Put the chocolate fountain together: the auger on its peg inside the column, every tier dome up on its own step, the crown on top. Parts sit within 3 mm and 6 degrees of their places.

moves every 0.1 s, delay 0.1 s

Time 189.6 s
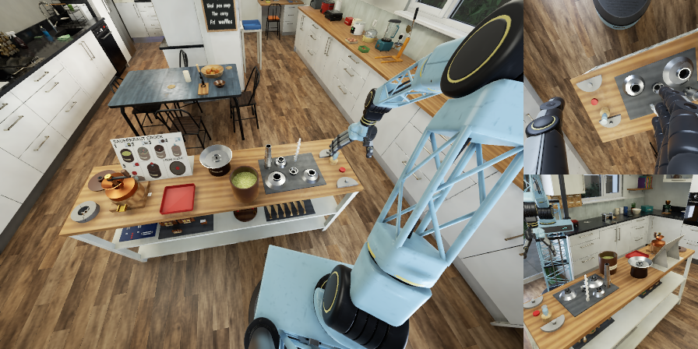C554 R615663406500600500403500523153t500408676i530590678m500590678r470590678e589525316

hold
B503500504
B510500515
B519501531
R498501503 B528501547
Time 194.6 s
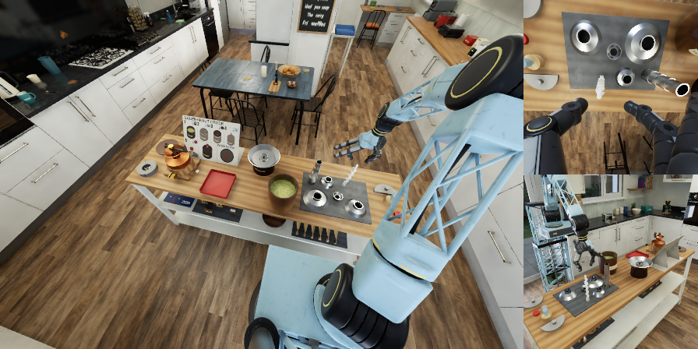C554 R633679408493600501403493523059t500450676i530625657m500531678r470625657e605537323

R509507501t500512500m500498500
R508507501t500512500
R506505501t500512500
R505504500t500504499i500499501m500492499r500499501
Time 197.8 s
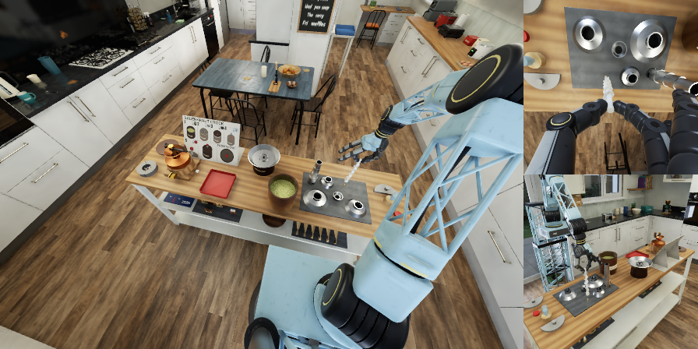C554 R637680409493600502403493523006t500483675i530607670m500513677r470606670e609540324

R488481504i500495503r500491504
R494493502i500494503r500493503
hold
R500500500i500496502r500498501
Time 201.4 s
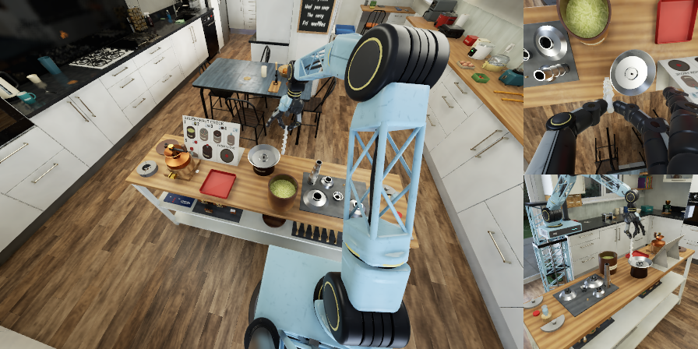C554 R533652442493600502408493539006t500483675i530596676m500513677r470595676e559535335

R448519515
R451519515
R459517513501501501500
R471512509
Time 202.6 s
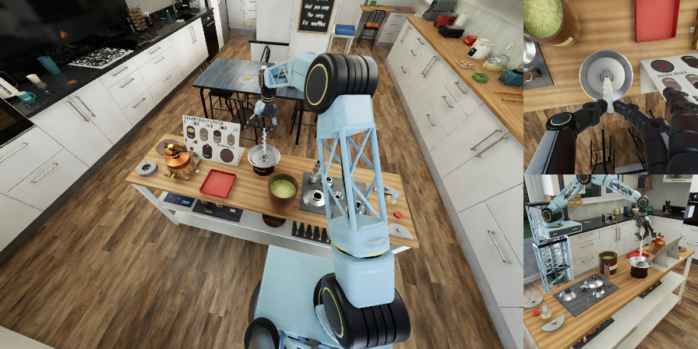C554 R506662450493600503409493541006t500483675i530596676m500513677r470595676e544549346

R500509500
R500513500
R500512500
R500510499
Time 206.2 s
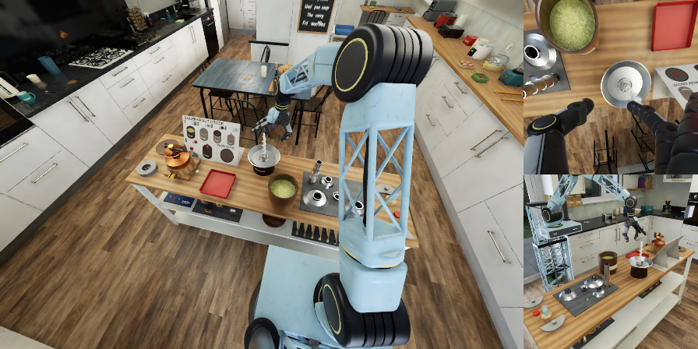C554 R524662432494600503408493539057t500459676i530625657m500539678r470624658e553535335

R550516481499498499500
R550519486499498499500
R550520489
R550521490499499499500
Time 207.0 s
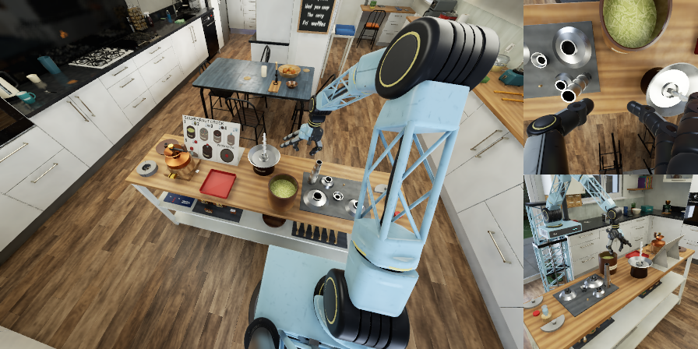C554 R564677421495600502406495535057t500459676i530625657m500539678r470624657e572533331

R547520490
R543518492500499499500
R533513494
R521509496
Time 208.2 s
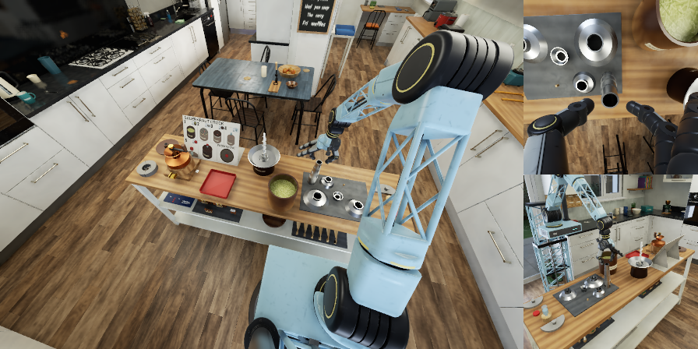C554 R586689417496600501406496533053t500460676i530625657m500536678r470624657e584538333

R500522500t500505500m500495500
R500514500m500495500
R500506499t500504500m500495500
R500502499t500504500m500495500
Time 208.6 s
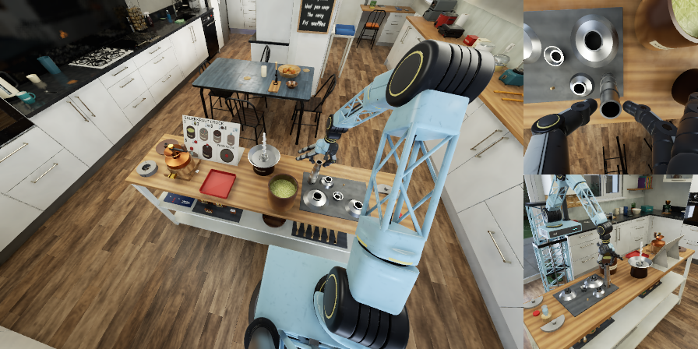C554 R586697416496600501406496533042t500465676i530625657m500531678r470624657e585542337

Rt500504500m500495500
Rt500504500m500495500
Rt500504500m500495500
Rt500504500m500501500
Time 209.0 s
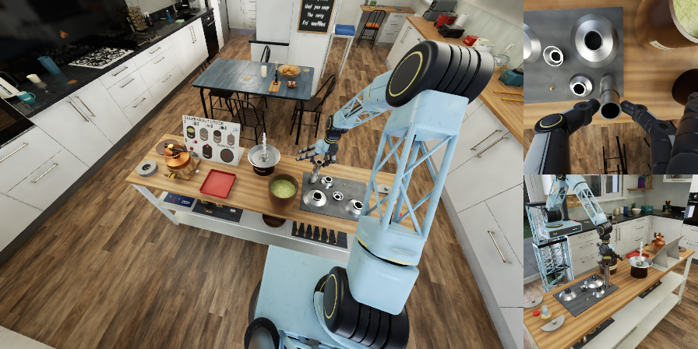C554 R586697416496600501406496533033t500470676i530625657m500526678r470624657e585542338

Rt500503499m500493498r500499500
R500499500t500511497i500496503m500481493r500496504
R500496500t500517494i500493506m500469487r500493506
R500490501t500520493i500492507m500468486r500492506
R497480502t500521492i500492506r500492506
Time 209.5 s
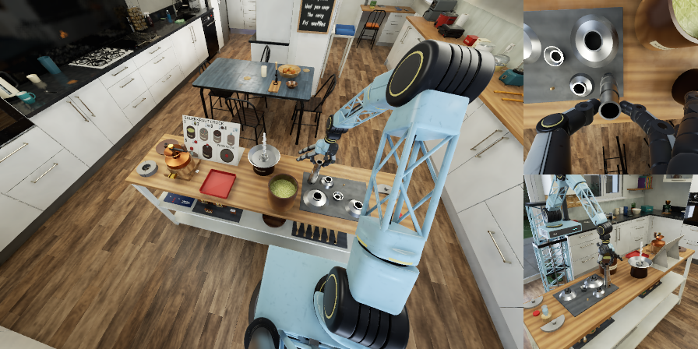C554 R586697416496600501406496533030t500471676i530620661m500523677r470620661e585542337

R493472503i500492506r500492506
R485463505i500492506r500492505
R478457509500499500500i500492505r500492505
R471453512i500493505r500492505
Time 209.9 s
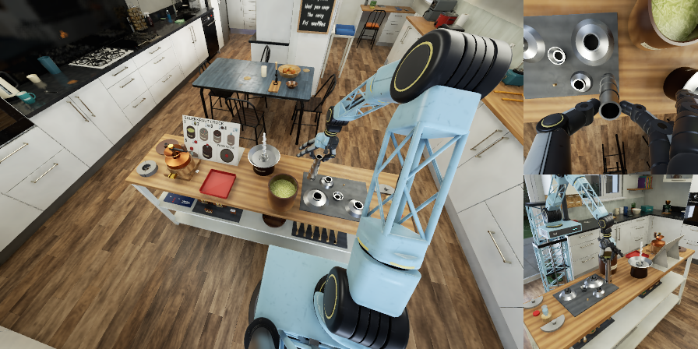C554 R582685418496600501406496533029t500471675i530611668m500523677r470610668e583537333

R467453514500499500500i500496502r500492505
R465454514500499500500i500497502r500492505
R465455514499498500500i500501499r500493504
R466455514
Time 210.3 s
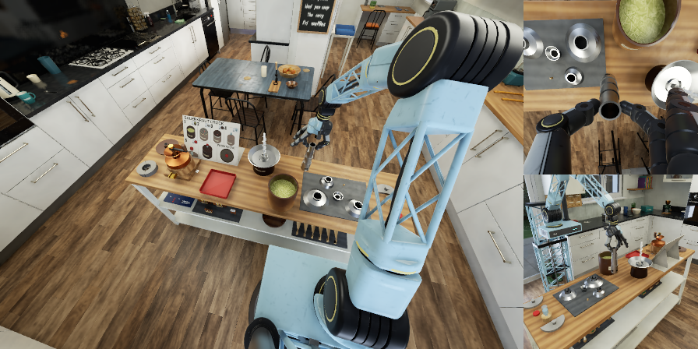C554 R569666424496600502405496531029t500471675i530602674m500523677r470600674e576531328

R466455515500498500500
R465454515
R465454514500498500500
R465455514
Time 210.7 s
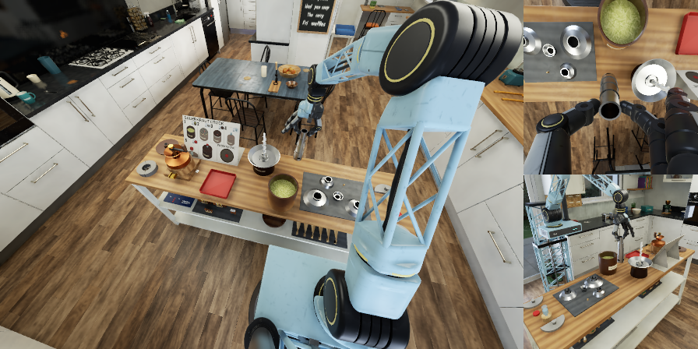C554 R555648430496600501404496529029t500471675i530603673m500523677r470598675e569528325

R466456515500498500500
R466455514
R466457514500498501500
R466462514
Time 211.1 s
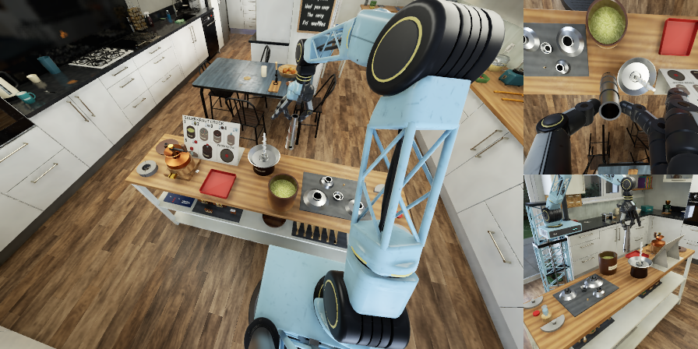C554 R541630436496600501404496527029t500471675i530603673m500523677r470598676e563527325

R466469514500499500500
R464476515500499500500
R462482515500499500500
R460489517500499500500
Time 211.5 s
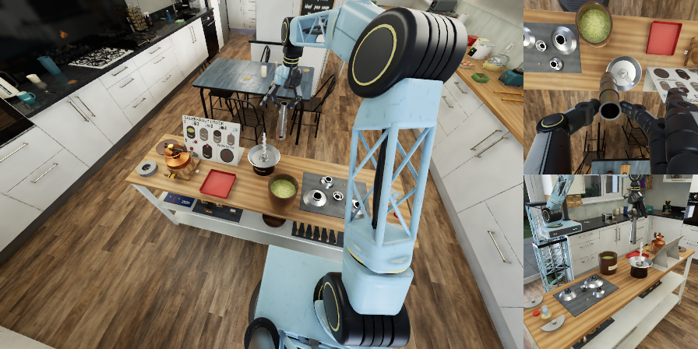C554 R527618442496600501403496525029t500471675i530603673m500523677r470598676e557530329

R460495517500499500500
R462499516
R469501513
R479501508
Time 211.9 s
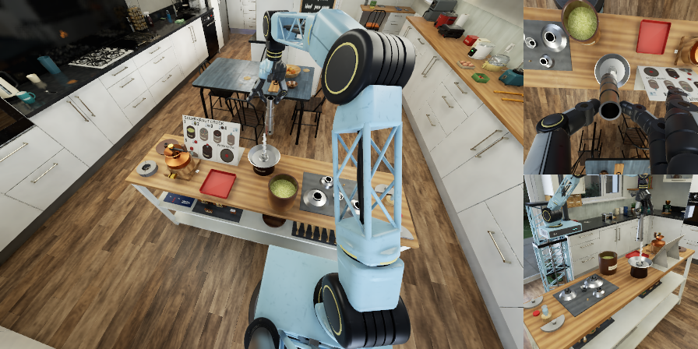C554 R511616448496600501403496524029t500471675i530603673m500523677r470598676e549538337

R487501505
hold
hold
hold
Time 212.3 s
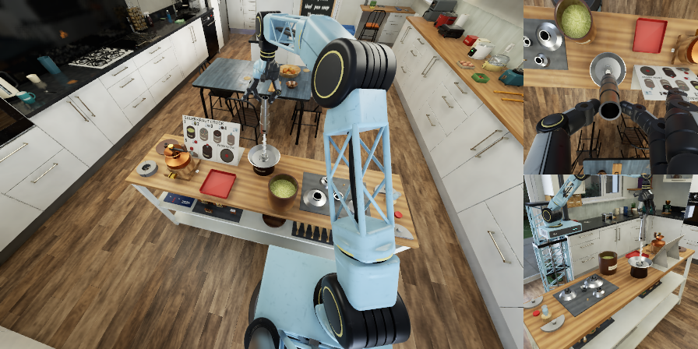C554 R506617451496600501403496524029t500471675i530603673m500523677r470598676e546542340

hold
hold
R500504500
R500510500
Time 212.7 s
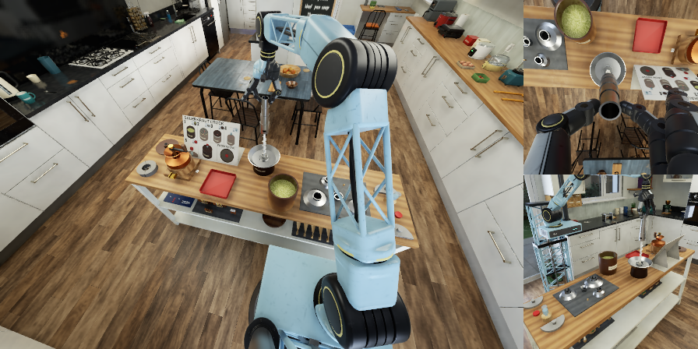C554 R506617451496600501403496524029t500471675i530603673m500523677r470598676e546541340

R500518500
R500524500
R501528499
R501528499
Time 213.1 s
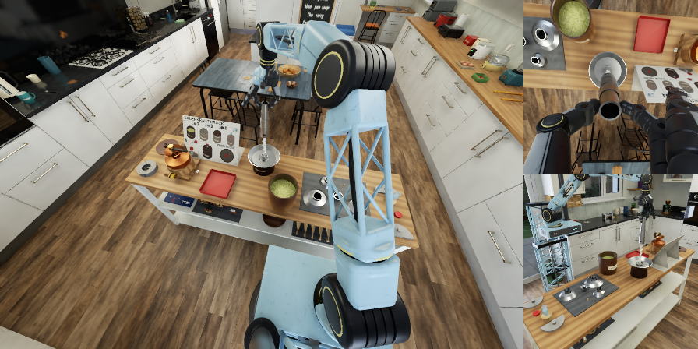C554 R506626451496600501403496524029t500471675i530603673m500523677r470598676e546542341

R501527500
R500528500e497504503
R500528500
R500529499
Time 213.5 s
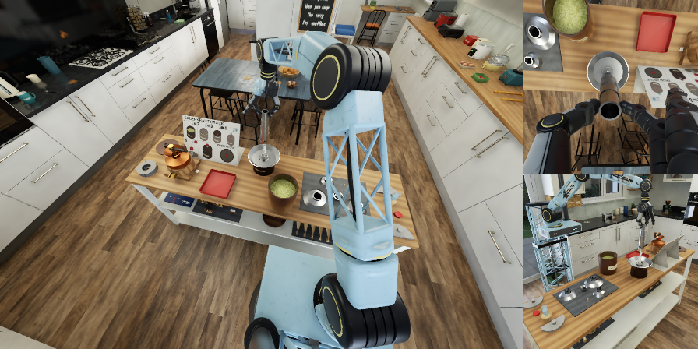C554 R506638451496600501403496524029t500471675i530603673m500523677r470598676e546544342

R500528499
R501528499
R500527500
R500528500
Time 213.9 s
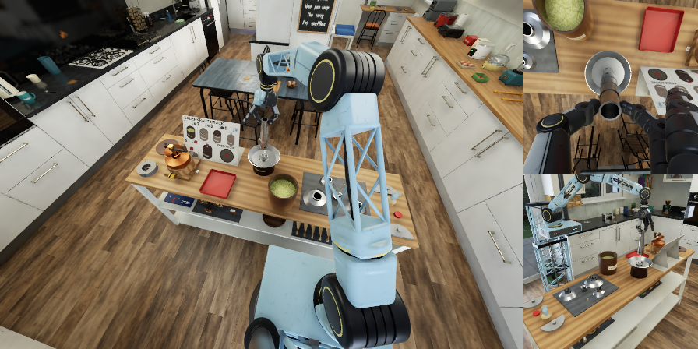C554 R506650451496600501403496524029t500471675i530603673m500523677r470598676e545547345

R500528499
R501527500
R500527499
R500527499
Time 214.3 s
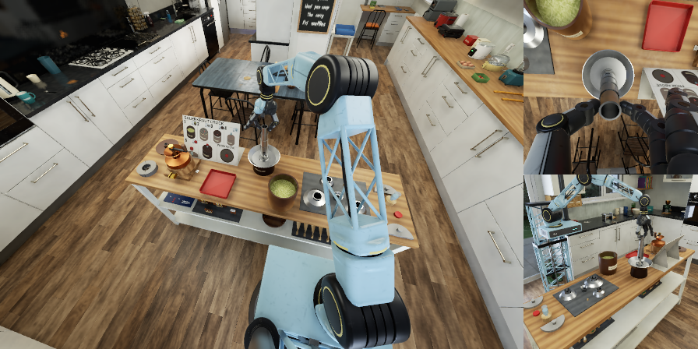C554 R506661451496600501403496524029t500471675i530603673m500523677r470598676e545550347

R500523500
R500517500
R501513499
R500511499
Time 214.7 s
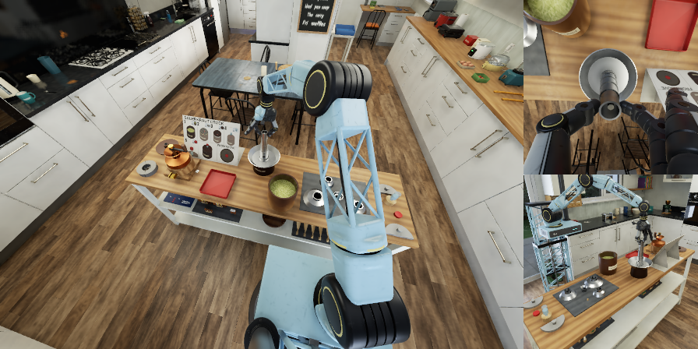C554 R506671451496600501403496524029t500471675i530603673m500523677r470598676e545554350

R501508500
R500506500
hold
hold
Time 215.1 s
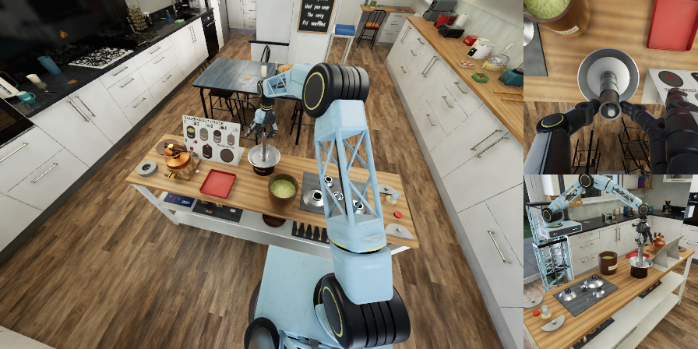C554 R506675450496600501403496524029t500471675i530603673m500523677r470598676e545555351

hold
hold
R500500500t500516495i500504498m500477492
R500501500t500505499i500501499m500492498
Rt500499500i500499500m500499500
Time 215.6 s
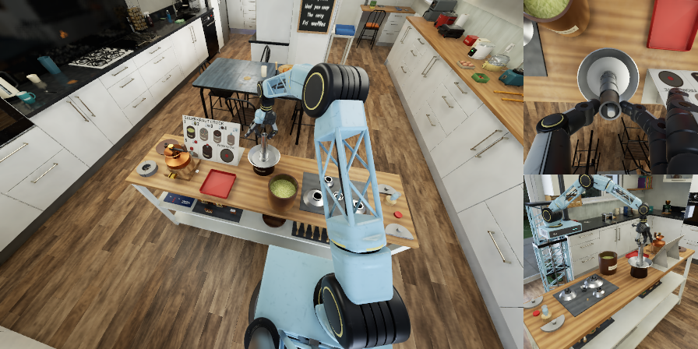C554 R506675451496600501403496524029t500471675i530604673m500524678r470598676e545556351

Ri500499501m500500499
Rt500499500m500500499
Rm500500499
Rt500497500i500502499m500503500r500503498
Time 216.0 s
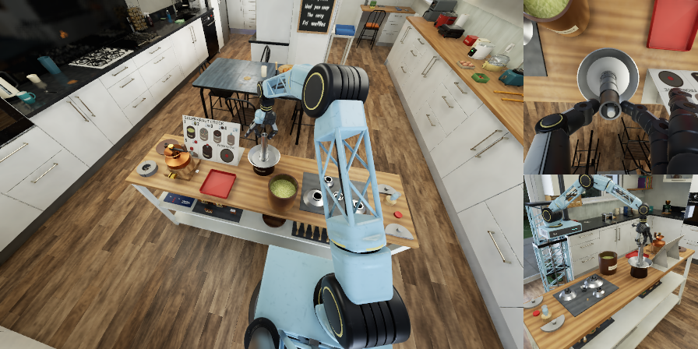C554 R506675451496600501403496524034t500469676i530604673m500526678r470598676e544556351

R501499498t500492500i500508495m500509500r500511494
R499497493t500488500i500514490m500514500r500516490
R498493487t500488500i500510492m500513500r500516490
R499489476t500488500i500506495m500512500r500514490
R504488467501499500500t500488500i500505496m500510500r500512491
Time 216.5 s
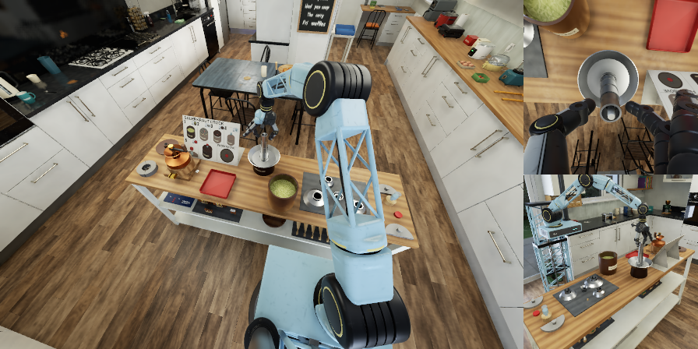C554 R506674448496600501403496524055t500460676i530613667m500538678r470612667e545553350

R516492462503496501500t500490500i500507495m500509500r500508493
R529498462505493501500i500507495r500505495
R541504464507491501500t500497500i500505496
R545507466508489502500i500506495r500503497
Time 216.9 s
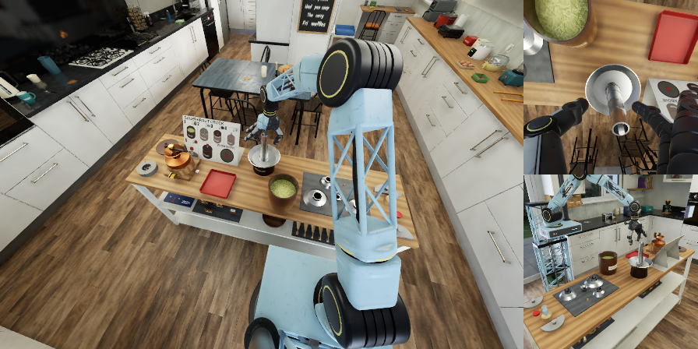C554 R511671434495600505402494519077t500449676i530617663m500548678r470621660e550540339

R547509467509489502500r500503497
R548510468509489502500r500503497
R545510470509489502500i500503497
R542509473508489502500i500502498r500503497e531486479
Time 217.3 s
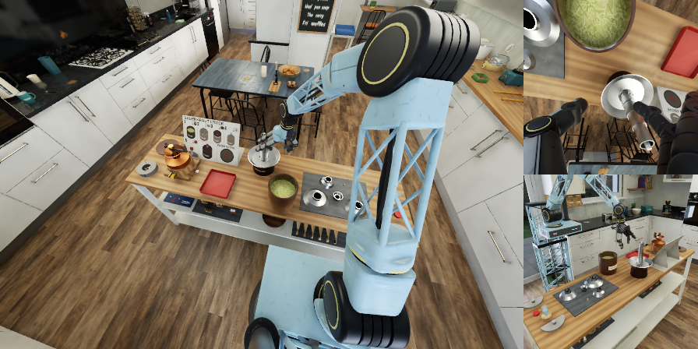C554 R529674421491598517401490502078t500448676i530622659m500549678r470619662e563529327

R538509476508490502500i500502498r500503497
R533510478507491501500i500504496r500503497
R531511479506491501500i500504496r500504496
R530510481506492501500
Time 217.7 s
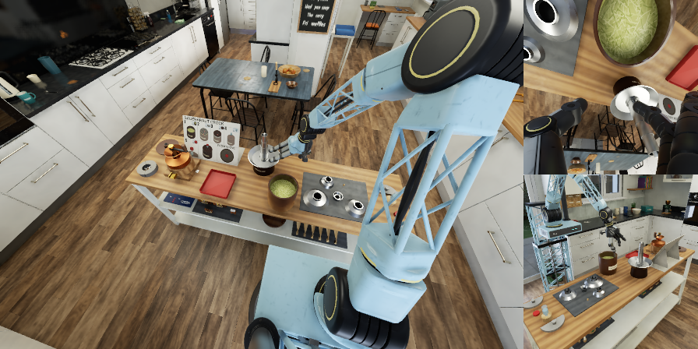C554 R545678411485595527402489487079t500448676i530622660m500549678r470616664e576525320

R530511482507492502500r500506495
R528513482507492502500
R528514482506492502500i500504496
R528514482506492502500r500505496
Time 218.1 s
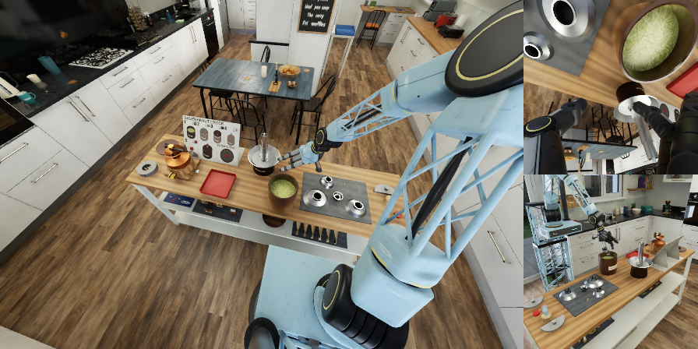C554 R557683403480592534404489474079t500448676i530622659m500549678r470617664e592526315

R528514482506492501500r500505496
R529515481507492501500r500505496
R529516482507492502500r500505496
R530518481507492502500
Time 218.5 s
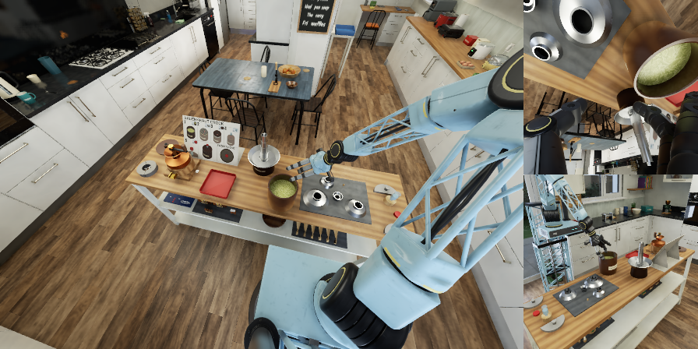C554 R568689396475589539408490462079t500448676i530622659m500549678r470622660e611531310

R531520480507492502500
R531525479508491502500
R532532480508490502500r500502498
R528539483508490502500
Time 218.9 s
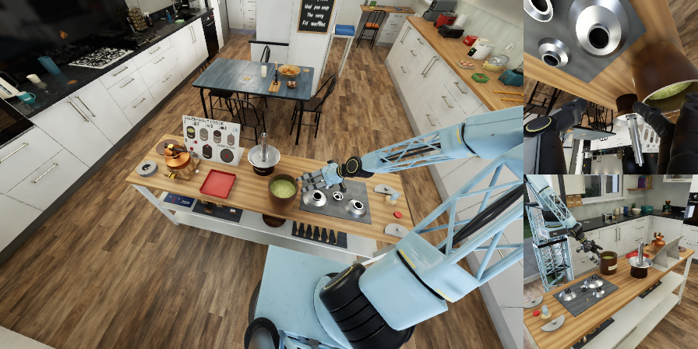C554 R580697388468584544413493451079t500448676i530622659m500549678r470623659e635542302

R521544487508491502500e552557487
R511548492506493502500r500503497e537553501
R506548496505495501500e525548511
R502539498502497500500e513534515
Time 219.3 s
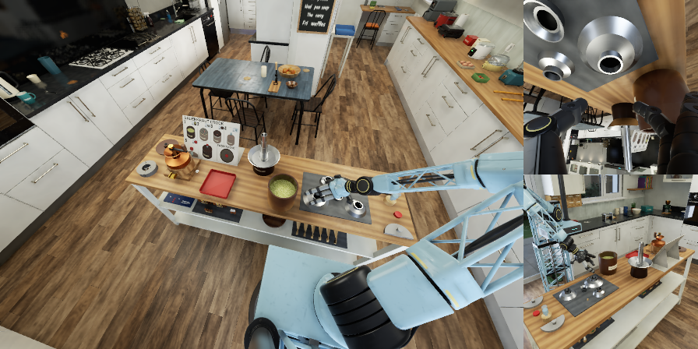C554 R588713383459577548421496439079t500448676i530622659m500549678r470623659e656565296

R501526499e504519513
R500511500e498506509
R500504500e497500506
R500500500e497498503
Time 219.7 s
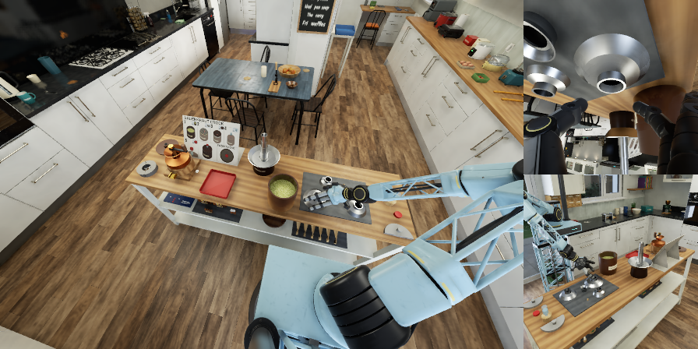C554 R589725382457576549423497437079t500448676i530622659m500549678r470623659e660576300

R500500500500500500500e498498502
Re499499501
hold
hold
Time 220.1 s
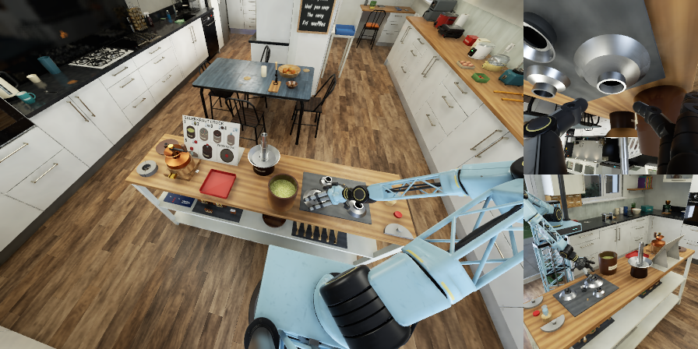C554 R589725382458576549423497437079t500448676i530622659m500549678r470623659e660575301

R499504500t500503500i500503497m500497500r500502498
R499510500t500505500m500495500
R499518499
R500523499t500505500i500503497m500495500
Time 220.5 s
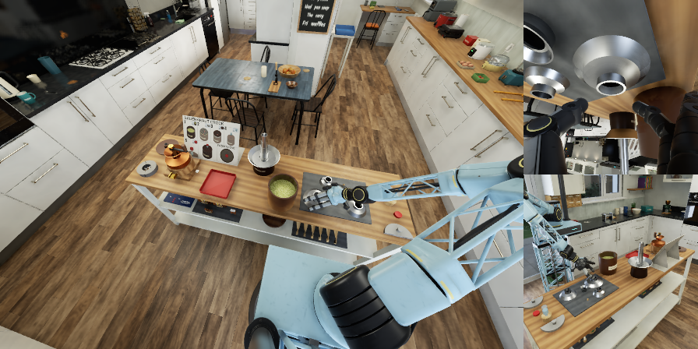C554 R589727382457576549423497437075t500449676i530622660m500547678r470622660e660576302

R500521500t500505500m500495500
R500515500t500505500m500495500
R500507500t500505500m500495500
Rt500505500m500495500
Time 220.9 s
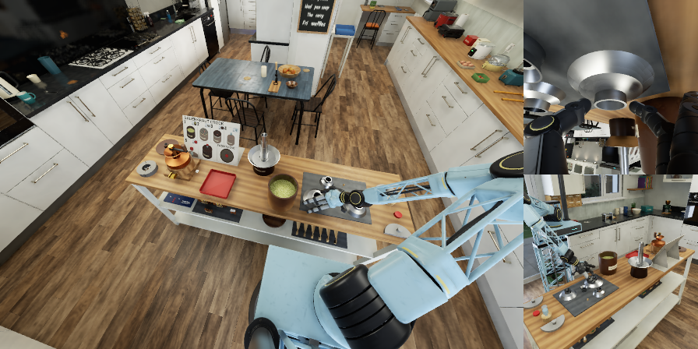C554 R588735382457576549423497437064t500455676i530621661m500542678r470622660e660583307

Rt500505500m500495500
Rt500505500m500495500
Rt500505500m500495500
Rt500503499m500495499
Rt500510498i500501499m500484496r500500499
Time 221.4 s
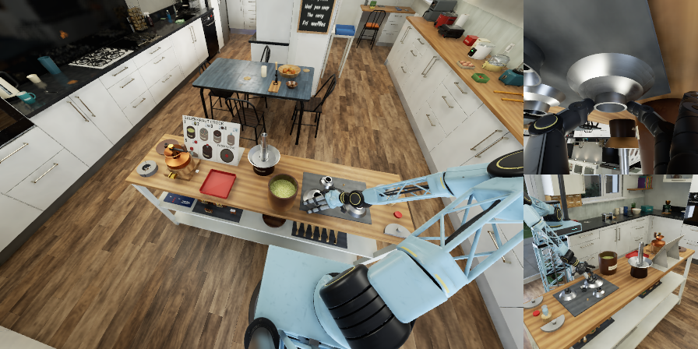C554 R589736382458576549423497437053t500460676i530621661m500537678r470622660e660583308

R500499500t500517496i500497502m500473492r500496503
R500493500t500520495i500494505m500471491r500493506
R500483500t500521495i500493505m500470491r500494505
R500468500i500495504r500495503
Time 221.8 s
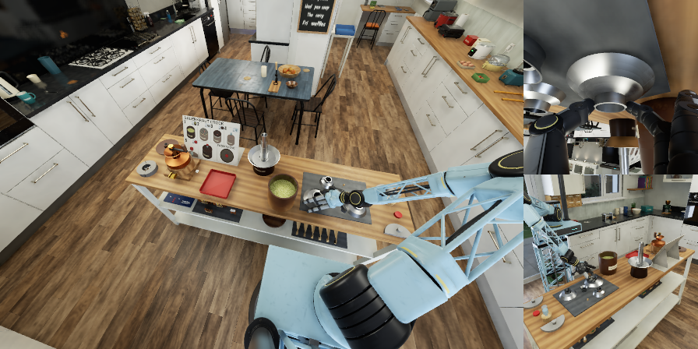C554 R588734382458576549423497437050t500461676i530614666m500535678r470614666e659582307

R500454500i500496503r500496503
R500446500i500495503r500497502
R500443500i500497502m500470490
R500442500
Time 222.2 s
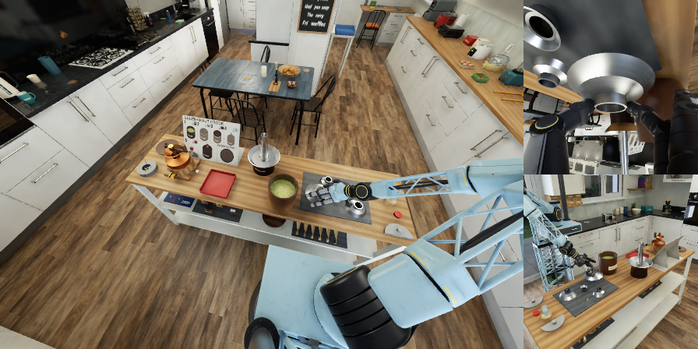C554 R589716382458577548422497437050t500462676i530608670m500535678r470608670e658569298

R500442500i500497502
R500442500i500497502r500499501
R499443501e503485455
R494444504e498484465
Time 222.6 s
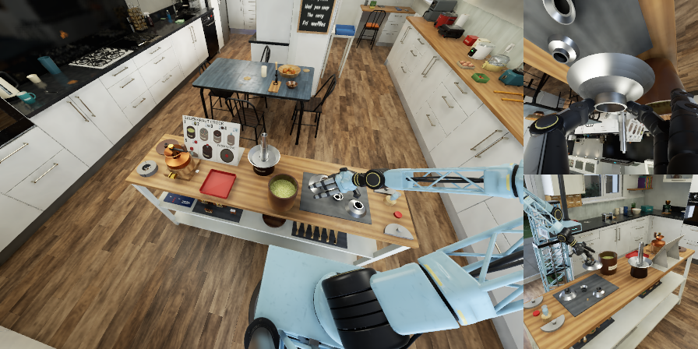C554 R589692382458577548422498437050t500462676i530605672m500535678r470608670e659559279

R488447510e494484477
R480456516i500501499r500501499e489484495
R474465522e483483511
R465475529e477482528
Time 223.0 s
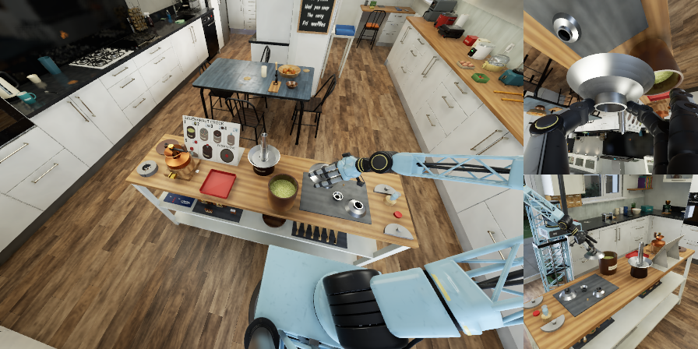C554 R583672387458577548422497437050t500462676i530605672m500535678r470605672e655550270

R460481533i500498501e472482538
R457485535i500496502e468482543
R456487535e465483543
R456487535501501500500i500496502e463485542
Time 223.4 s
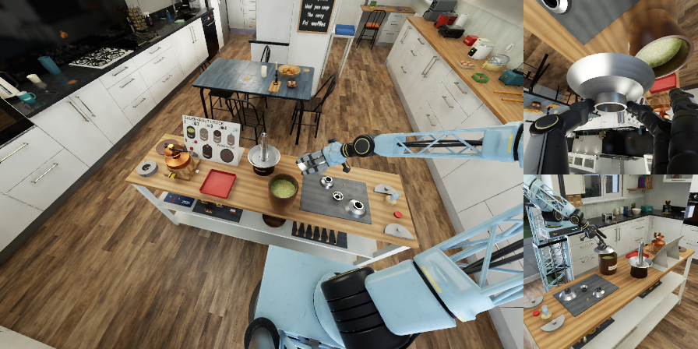C554 R567665400458577548423497437050t500462676i530603673m500535678r470603674e644543284

R456487535e463487539
R456487535i500496502e463489537
R457487535e462491535
R456487535e462493534
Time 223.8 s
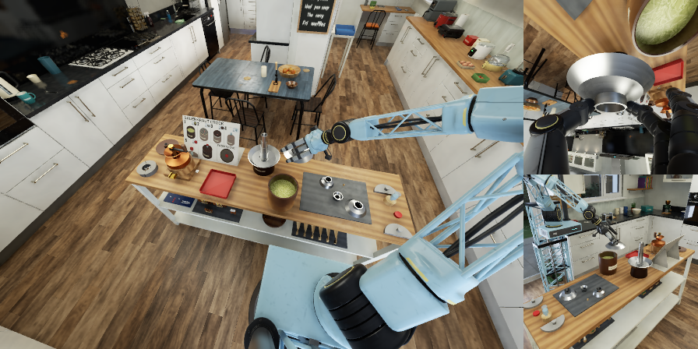C554 R549660414458577549422497437050t500462676i530599675m500535678r470603674e630538300

R456487535e462495533
R456489535i500498501e462497532
R456491536e462500532
R455494536e462503533
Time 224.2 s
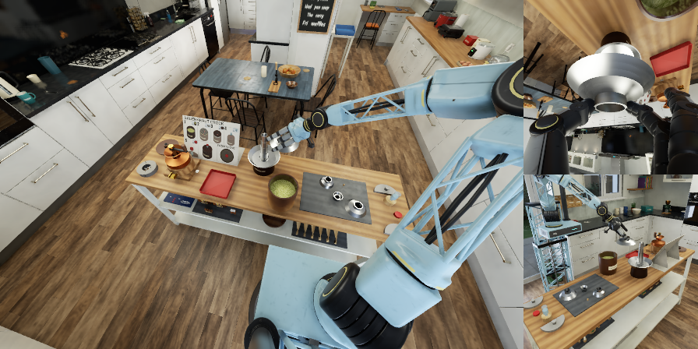C554 R531656429458577549422497437050t500462676i530598676m500535678r470603674e615536314

R456497536e462506533
R458501534
R461503531
R471503524
